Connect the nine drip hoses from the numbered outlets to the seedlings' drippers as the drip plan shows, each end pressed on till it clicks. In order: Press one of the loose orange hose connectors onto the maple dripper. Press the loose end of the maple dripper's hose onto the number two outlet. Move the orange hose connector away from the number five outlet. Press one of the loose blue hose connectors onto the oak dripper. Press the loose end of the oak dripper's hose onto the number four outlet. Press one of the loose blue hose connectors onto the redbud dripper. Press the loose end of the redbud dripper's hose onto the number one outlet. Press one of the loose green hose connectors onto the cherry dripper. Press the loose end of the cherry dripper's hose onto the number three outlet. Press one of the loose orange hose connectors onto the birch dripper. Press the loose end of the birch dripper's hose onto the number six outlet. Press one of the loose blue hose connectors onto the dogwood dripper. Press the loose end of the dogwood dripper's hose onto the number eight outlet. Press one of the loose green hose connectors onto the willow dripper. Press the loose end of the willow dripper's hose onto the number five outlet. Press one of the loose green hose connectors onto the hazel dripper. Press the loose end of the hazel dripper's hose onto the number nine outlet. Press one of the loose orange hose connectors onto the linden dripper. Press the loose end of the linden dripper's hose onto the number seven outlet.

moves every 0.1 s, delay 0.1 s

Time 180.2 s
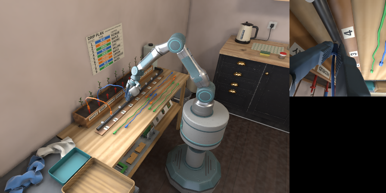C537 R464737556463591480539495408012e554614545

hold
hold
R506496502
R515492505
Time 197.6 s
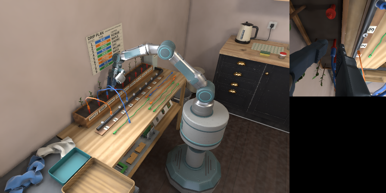C537 R435710558471590468566494425024e540627549

R501448514499504497500
R506447511499505497500
R520456502498506497500
R536472490498506497500
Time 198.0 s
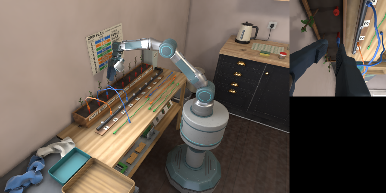C537 R437690563473591468560490421024e544623549

R548489480499505497500
R551501476499504498500
R551508475499503498500
R551511475499503498500
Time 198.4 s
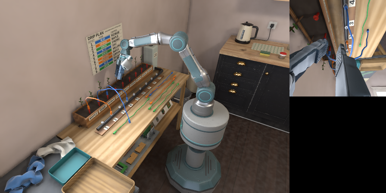C537 R455688555473591468555488417024e557612544

R550512473499503497500
R548514472499504497500
R542519470498505496500
R535526467498506496500
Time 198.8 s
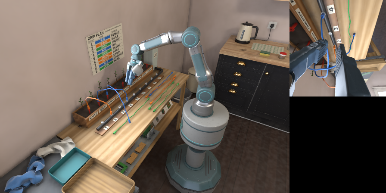C537 R476695543474591468549484414024e577601535

R525533464498508495500
R516538463497509495500
R508540463497509495500
R504541464497509495500
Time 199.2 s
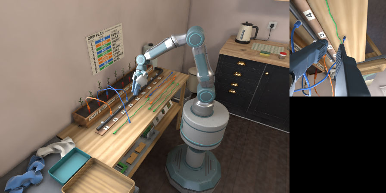C537 R483711528476592468537478410024e577601531

R501542463497510495500
R501542464497510495500
R500542466497509496500
R498540469497508497500
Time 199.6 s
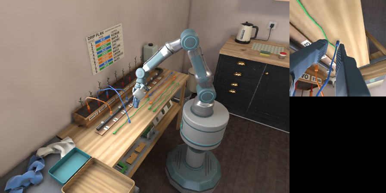C537 R483729513478592468522473406024e567605528

R496537475497507497500
R493532482498506498500
R492526488499505499500
R492521492499503499500
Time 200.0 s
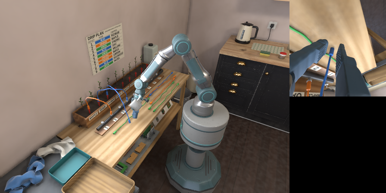C537 R480743504479592468513470406024e556611525

R494514496499502499500
R497507499
hold
hold
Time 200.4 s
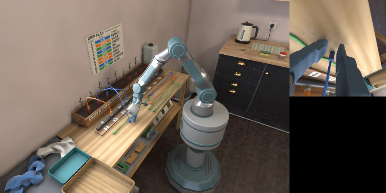C537 R478747503479592467511469406024e552613524

R501498501
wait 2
R500498502
hold
R501498501
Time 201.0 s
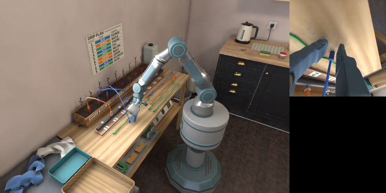C537 R478747503479592467511469406024e552613524

hold
hold
R497501499500497501500
R492502498500493501494
